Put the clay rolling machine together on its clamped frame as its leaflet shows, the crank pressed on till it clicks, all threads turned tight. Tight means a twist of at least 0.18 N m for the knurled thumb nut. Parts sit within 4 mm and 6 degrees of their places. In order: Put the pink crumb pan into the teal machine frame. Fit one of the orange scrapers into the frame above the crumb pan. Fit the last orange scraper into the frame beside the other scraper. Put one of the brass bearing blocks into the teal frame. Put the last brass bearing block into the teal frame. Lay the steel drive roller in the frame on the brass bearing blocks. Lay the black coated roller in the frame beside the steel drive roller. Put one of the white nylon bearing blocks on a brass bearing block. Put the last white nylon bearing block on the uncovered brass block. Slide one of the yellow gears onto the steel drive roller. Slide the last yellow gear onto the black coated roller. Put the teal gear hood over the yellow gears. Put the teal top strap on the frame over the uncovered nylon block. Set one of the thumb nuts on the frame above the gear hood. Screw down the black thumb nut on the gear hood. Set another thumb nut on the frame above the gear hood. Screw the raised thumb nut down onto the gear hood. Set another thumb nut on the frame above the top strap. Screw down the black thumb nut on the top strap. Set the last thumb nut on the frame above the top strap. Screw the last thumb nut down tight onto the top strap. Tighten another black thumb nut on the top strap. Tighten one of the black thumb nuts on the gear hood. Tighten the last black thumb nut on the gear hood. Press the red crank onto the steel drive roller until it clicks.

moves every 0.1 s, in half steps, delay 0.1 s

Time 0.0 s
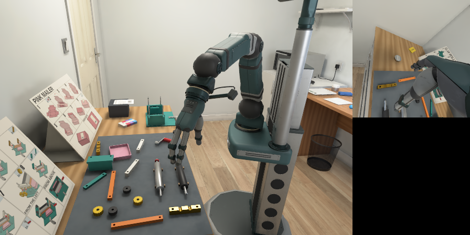C523 R509578384500600500444500417096t515488623i523605624m506606625e572520483

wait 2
Ri501500500
Ri502500500m501500500
Rm502500500
Rm502500500
hold
Ri501500500
hold
Rt500501500m500499500
R477508516500506500500
R441522536500514500500
R416530551500518500500
R408530559500520500500
R410524564500520500500
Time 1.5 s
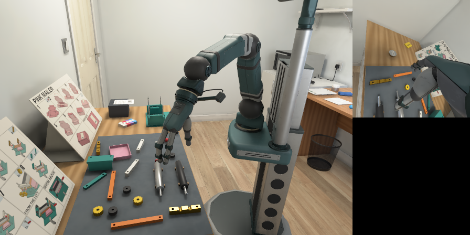C523 R499582390500600500437500422096t515489623i524605624m506606625e569520484

R411518569500520500500
R411512571500520500500
R413506577500520500500
R418502581500520500500
R421500584499520502500
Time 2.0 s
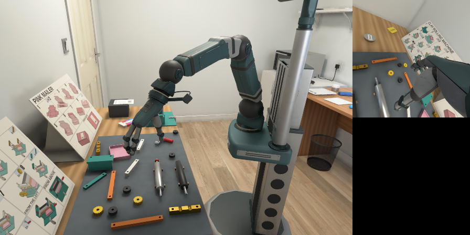C523 R476587408501600500424501435096t515489623i524605624m506606625e562522487

R424504586499520502500
R428508588500520500500
R434520589500520500500
R439536588500518500500
R447552585500518500500
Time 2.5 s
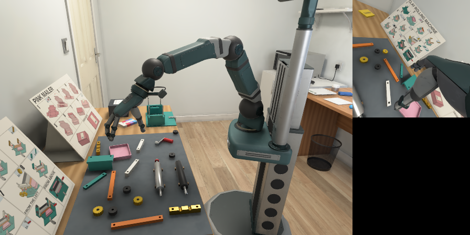C523 R455590432501600499412500452096t515489623i524605624m506606625e554524493

R454564580500516500500
R457572577500514500500
R458572575500514500500
R468558558500512500500
R485530533
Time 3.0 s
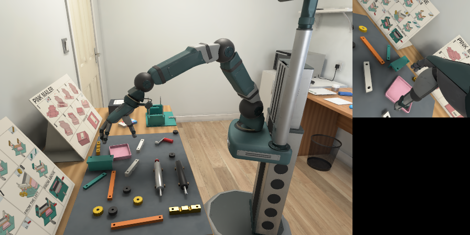C523 R445606450501600499407501464096t515489623i524605624m506606625e548526496

R496508514
R497500505
hold
hold
hold
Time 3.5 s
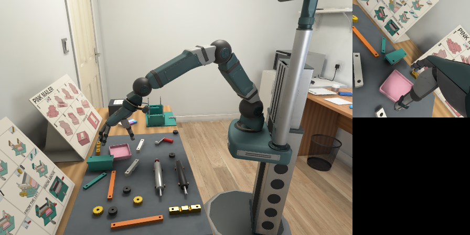C523 R443610454501600499406500467096t515489623i524605624m506606625e546527497

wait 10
R501526503499500502500
R501548503
R501550503
R501536503
R501528503
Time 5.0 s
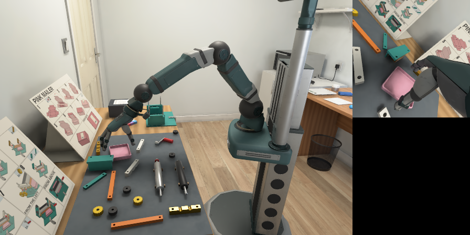C523 R443617455500600499406500467096t515489623i524605624m506606625e544529497

R500526500
R500516500
R500506500
hold
Rt500509501i500493501m500494500
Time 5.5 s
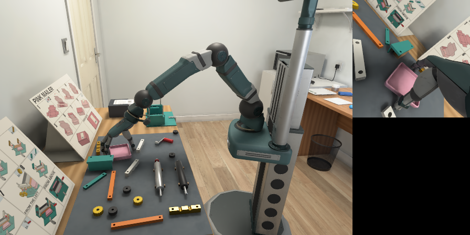C523 R443622455500600499406500467096t515489623i524605624m506606625e543530496

Rt500515501i500485501m500488500
Rt500509501i500486501m500488500
Rt500506500i500496500m500490500
Rt500501500
Rt500505500i500499500m501500500
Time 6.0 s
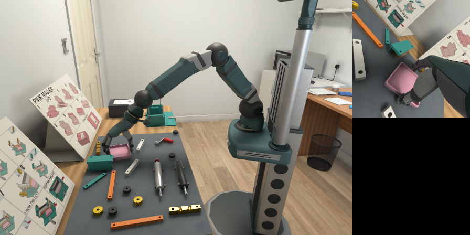C523 R443622455500600499406500467078t515500624i524593626m506593625e543530496

Rt500509501i500496500m500499500
Rt500513501i499494500m500497500
Rm500495500
Ri499493501m500494500
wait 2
R500472500
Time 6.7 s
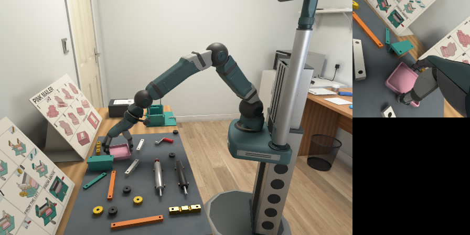C523 R443622455500600499406500467076t515502625i524593626m506593625e543530496

R500446500
R500432500
R500432500
R500424500
R502412501
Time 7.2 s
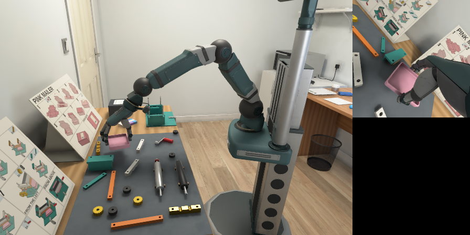C523 R443606455500600499406500467076t515502625i524592626m506593625e548526498

R502404501
R500408500
R500438500
R500472500
R500492500
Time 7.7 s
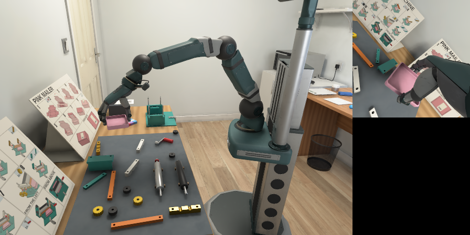C523 R443587455500600499406499467076t515502625i524592626m506593625e551524499

hold
hold
R499500502
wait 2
R500500500 B500500499
B498500492
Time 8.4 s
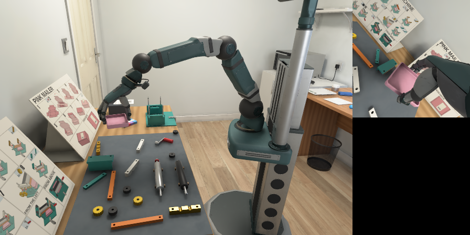C523 R443587455500600499406500467076t515502625i524592626m506593625e551524499

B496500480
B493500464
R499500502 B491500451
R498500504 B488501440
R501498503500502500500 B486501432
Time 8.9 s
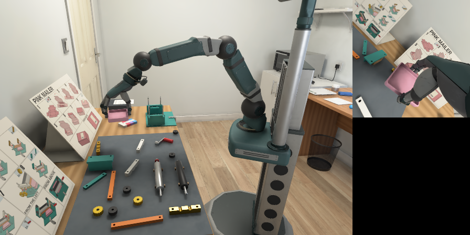C523 R440587474500600499402500478076t515502625i524592626m506593625e553524504

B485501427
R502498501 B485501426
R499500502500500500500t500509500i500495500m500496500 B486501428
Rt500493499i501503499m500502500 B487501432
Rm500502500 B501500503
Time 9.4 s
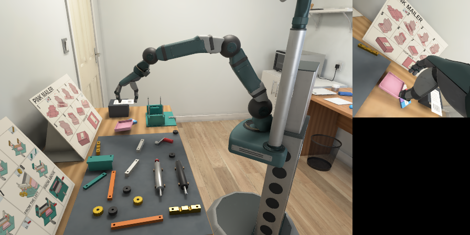C523 R444587518499600499400500505058t516513625i523586626m506587625e560524516

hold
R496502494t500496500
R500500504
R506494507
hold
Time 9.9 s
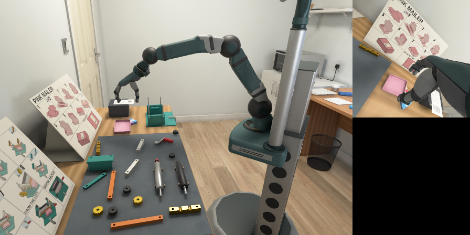C523 R443586513499600499400499502071t515504624i524590625m506589625e560524516

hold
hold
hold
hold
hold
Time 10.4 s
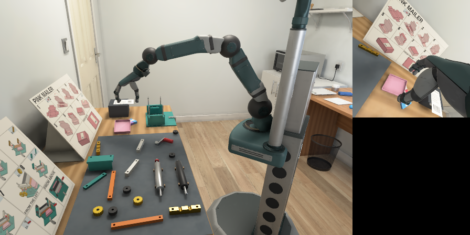C523 R443587513500600499400500502071t515504624i524590625m506589625e560524516

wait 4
R479540501507490499500t500498500i500502500m500503500
R457580502515480496500t500486499i500513500m500515500
R446602501516476494500t500485499m500515500
R455594501515478496500m500512500
R475562502510486498500i500504499
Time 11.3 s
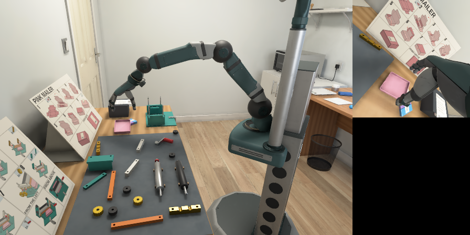C523 R436600513502600507400503491093t515493624i524601626m506601626e550531516

R488526501504494500500
R498504499
hold
R500502500
hold
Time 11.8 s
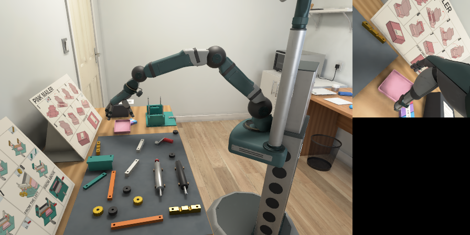C523 R432609514502599512401504484096t515489623i524605625m506605626e545535516

hold
hold
R502524505500500504500
R505548509500500509500
R505550509501500507500
R502538505
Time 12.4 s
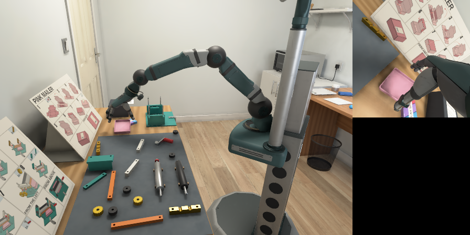C523 R432615515499599512401501484096t515489623i524605625m506605626e545535516

R499530502
R500528500
R500516500
hold
hold
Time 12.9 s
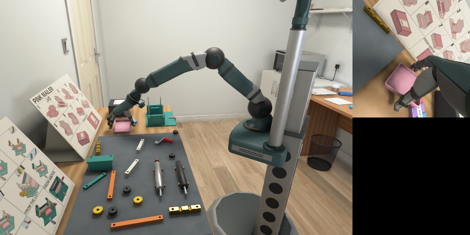C523 R432622515498599512401500484096t515489623i524605625m506605626e543537516

Rt500509501i500493501m500495500
Rt500515501i500487501m500489500
Ri500487501m500489500
Rt500504500i500495500m500489500
Ri500503500m500496500
Rt500502500i499501500m500501500
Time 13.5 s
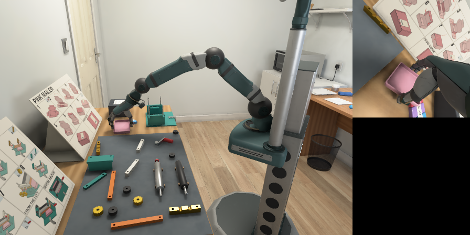C523 R432622515498599512401500484078t515501624i524593626m506594626e543537516

Rt500509501i499499500m500501500
Rt500513500i499495500m500498499
Rt500513500i500495500m500494499
Rt500511500i500494501m500493500
Rt500510500
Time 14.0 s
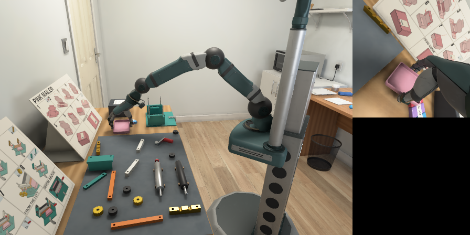C523 R432622515498599512401500484076t515504624i524594625m506595625e543537516

hold
hold
R500474500
R500446500
R502432501
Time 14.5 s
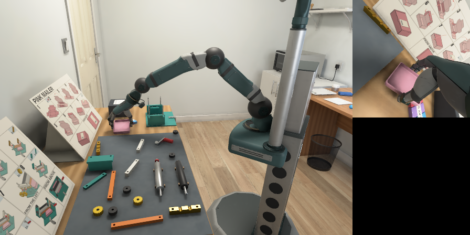C523 R432620515498599512401500484076t515503624i524594626m506594625e544536516

R502432501
R500424500
R500412500
R500406500
R500410500
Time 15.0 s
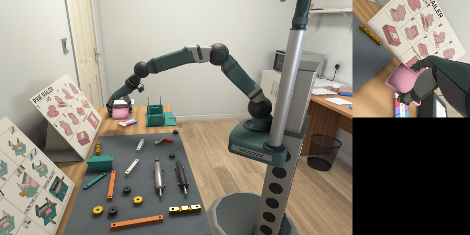C523 R432598515498599512401500484076t515503624i524594626m506594625e549531516

R500440500
R500472500
R500492500
hold
hold
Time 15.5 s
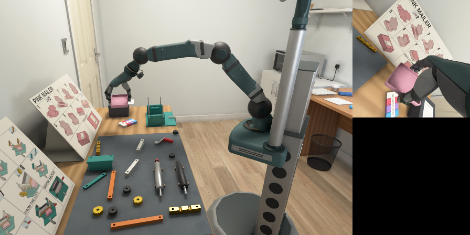C523 R432587515498599512401500484076t515503624i524594626m506594625e550531516

B500500496
B500500486
B500500472
R500498504 B500500457
B500500445
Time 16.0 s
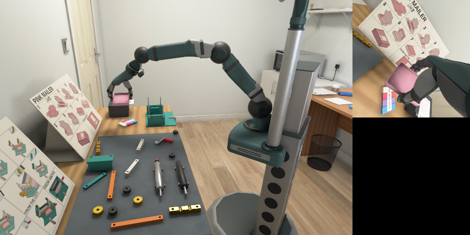C523 R433587525499599513401500490076t515503624i524594626m506594625e550531519

R501500503 B500500435
B500500429
B500500426
R501498503 B500500427
B500500430
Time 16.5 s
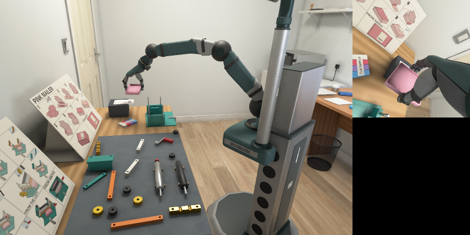C523 R443587571502599512401500515076t515503624i524594626m506594625e555531535

R500500500 B500500436
B500500446
B500500458
R501498498 B500500472
R499498497 B501500487
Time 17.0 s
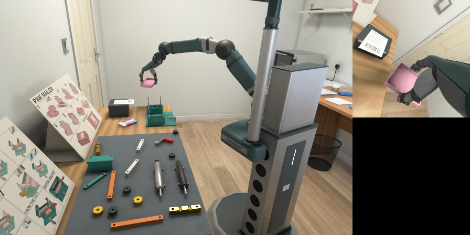C523 R460587605505599512406500535076t515503624i524594626m506594625e562531548

B505500496
B514500498
B527500495
R498502504 B539500492
B548500489
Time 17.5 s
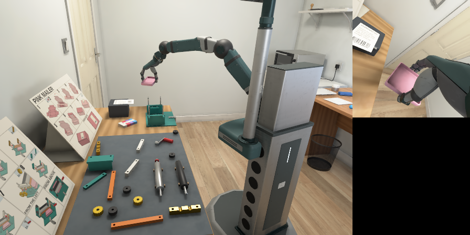C523 R457587617505599512407500537076t515503624i524594626m506594625e559531559

B556499487
B562499486
B565499487
B566499488
B565499487
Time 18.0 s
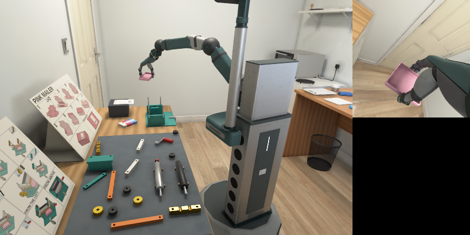C523 R449587654505599511409500541076t515503624i524594626m506594625e547531591

R502500501 B561499488
B554499489
B546500491
B537500494
B526500495
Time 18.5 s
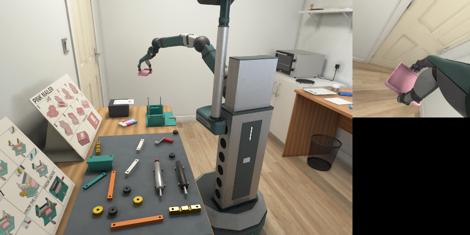C523 R443587683506599511410500544076t515503624i524594626m506594625e540531614

B513500496
hold
hold
hold
hold
